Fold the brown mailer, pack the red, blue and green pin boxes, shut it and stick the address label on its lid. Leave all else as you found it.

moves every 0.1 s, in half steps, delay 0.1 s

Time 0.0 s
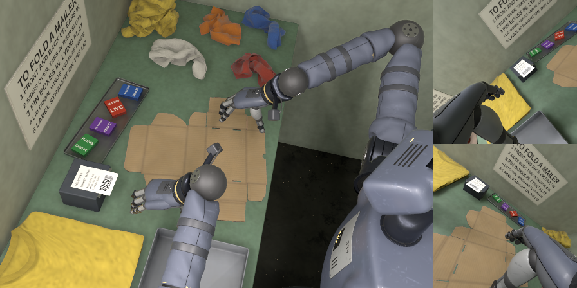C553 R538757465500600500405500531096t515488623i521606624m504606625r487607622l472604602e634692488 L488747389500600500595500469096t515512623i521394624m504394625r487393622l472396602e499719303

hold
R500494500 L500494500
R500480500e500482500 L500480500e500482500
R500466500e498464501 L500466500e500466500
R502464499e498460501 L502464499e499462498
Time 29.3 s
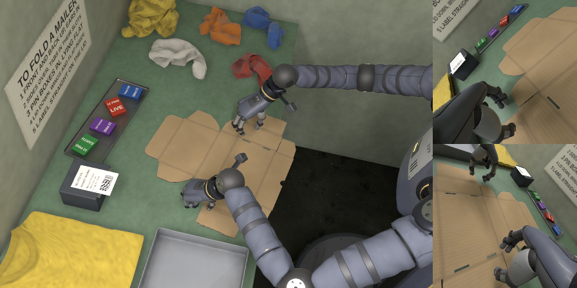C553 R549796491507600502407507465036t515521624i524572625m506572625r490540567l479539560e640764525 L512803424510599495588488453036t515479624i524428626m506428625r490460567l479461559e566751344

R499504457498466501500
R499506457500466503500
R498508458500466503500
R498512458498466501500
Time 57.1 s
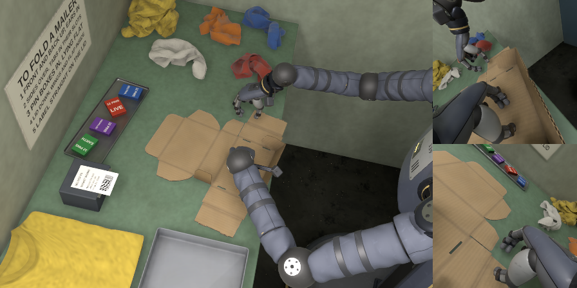C553 R550803513511599496406512533036t516521624i524572625m507572625r490540566l478539560e644770521 L544806455499600499478499402036t515479624i524428625m506427625r490460566l479461560e568760361

Li501487502
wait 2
R494512499
R493520498
R493522495500498497500 Li501487501
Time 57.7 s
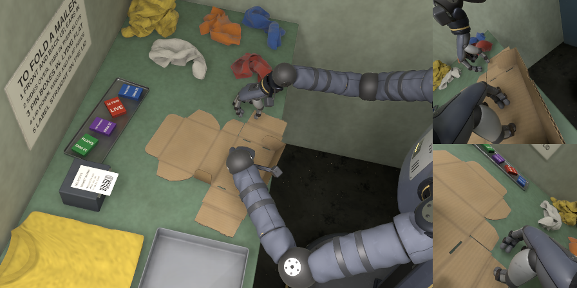C553 R549804513511599496406512533036t516521624i524572625m507572625r490540566l478539560e644771521 L544806455500600500478500402036t515479624i524428626m506427626r490460566l479461560e568760361

R492518493
R491512492
R493512491496500501500
R495510494484500505500i501502500
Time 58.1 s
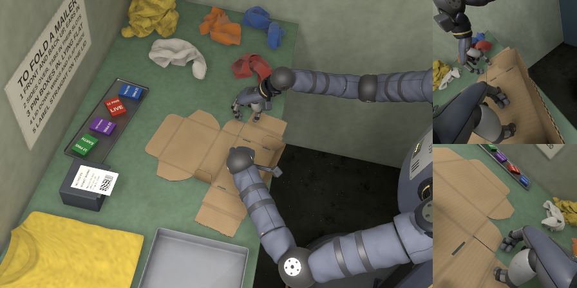C553 R549806511511599496406512532035t516521624i523570625m507572625r490540566l478539560e643771520 L544806455499600500478500402037t515479624i524428625m506427625r490460566l479461560e568760361

R497506500473500508500i501503500m500501500
R497502500469498512500i501504501 Li501486501
R497498500467498513500i502504501m500502501 Lt500499500
R495490497467500513500
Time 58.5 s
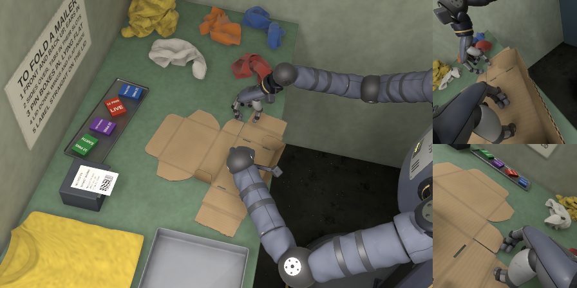C553 R549806511505598481405511531035t516521624i522570625m507571625r490540566l478539560e647772520 L544806455499600499478499402037t515479624i524428625m506428625r490460566l479461560e568760361

R491482492471500512500i503504501e515502506
R488476481479498509500m500499500
R485474471485498507500i503505501m500499500
R480476462i504506501
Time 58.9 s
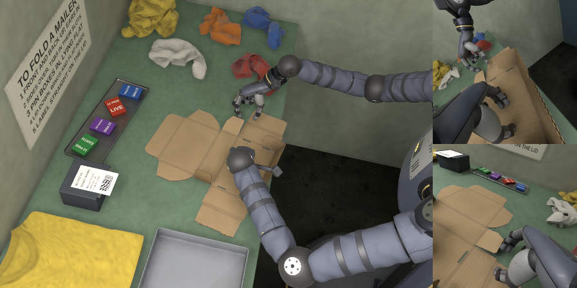C553 R548801511497593463405508530035t515521624i522570625m507573625r490540566l478539560e651773522 L544806455499600499478499402036t515479624i524429625m506428625r490460566l479461560e568760361

R479482458497494500500 Li501485501
R477492457501488502500i502505500 Lt500499500
R476494463504482505500
R478500469509478505500 L499534496
